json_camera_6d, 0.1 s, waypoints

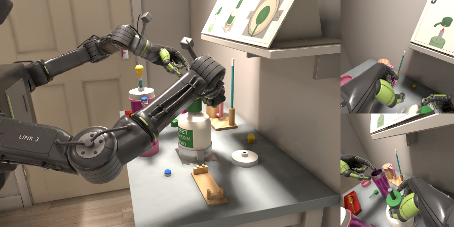R 75 -42 856, -42 45 79, 79 -25 56, 29, tips 15 16 124, 15 75 125, 6 44 73, -10 40 66, -21 40 59. L 44 -138 947, 65 74 -17, -57 32 -76, 24, tips 15 -20 124, 15 -75 125, 6 -43 74, -10 -40 66, -21 -39 60. Base. Camera 446, -5 -94 -34
{"right": {"position": [0.075, -0.042, 0.856], "rotation": [-0.447, -0.859, 0.249, 0.788, -0.247, 0.564], "gripper": 0.029, "thumb": [0.015, 0.016, 0.124], "index": [0.015, 0.075, 0.125], "middle": [0.006, 0.044, 0.073], "ring": [-0.010, 0.040, 0.066], "little": [-0.021, 0.040, 0.059]}, "left": {"position": [0.044, -0.138, 0.947], "rotation": [0.509, -0.587, -0.630, -0.569, 0.320, -0.758], "gripper": 0.024, "thumb": [0.015, -0.020, 0.124], "index": [0.015, -0.075, 0.125], "middle": [0.006, -0.043, 0.074], "ring": [-0.010, -0.040, 0.066], "little": [-0.021, -0.039, 0.060]}, "base": [0.000, 0.000, 0.000]}

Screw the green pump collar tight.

{"right": {"position": [0.075, -0.041, 0.855], "rotation": [-0.361, -0.884, 0.298, 0.873, -0.207, 0.443], "gripper": 0.014, "thumb": [0.015, 0.014, 0.124], "index": [0.015, 0.073, 0.125], "middle": [0.006, 0.044, 0.075], "ring": [-0.010, 0.040, 0.067], "little": [-0.021, 0.040, 0.058]}, "left": {"position": [0.044, -0.138, 0.946], "rotation": [0.510, -0.585, -0.631, -0.568, 0.322, -0.757], "gripper": 0.024, "thumb": [0.015, -0.020, 0.124], "index": [0.015, -0.074, 0.125], "middle": [0.006, -0.043, 0.074], "ring": [-0.010, -0.040, 0.066], "little": [-0.020, -0.039, 0.059]}, "base": [0.000, 0.000, 0.000]}
